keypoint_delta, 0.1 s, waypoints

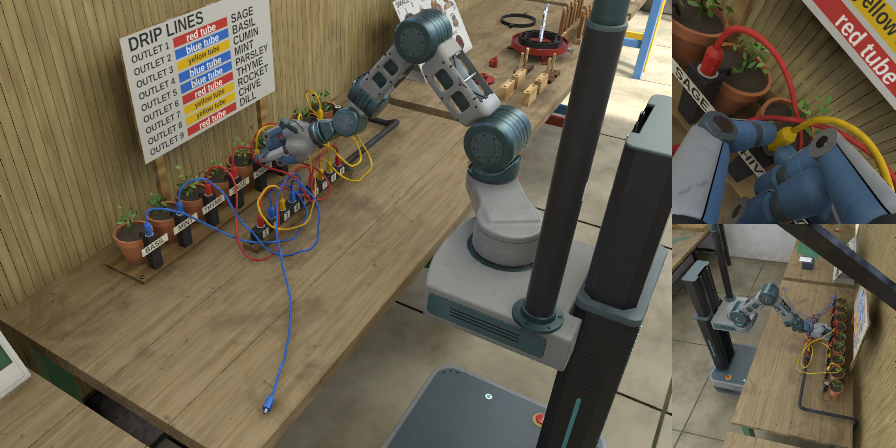R -198 802 1443, -87 45 21, 28 9 96, 4, tips 0 -22 158, -17 0 123, 0 1 148, 23 0 94. Base. Camera 916, -1 58 82, 100 1 0

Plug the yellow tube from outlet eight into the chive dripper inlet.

R500498499501501506499500498t500492498i493500491m500492495r501500505 B500500500
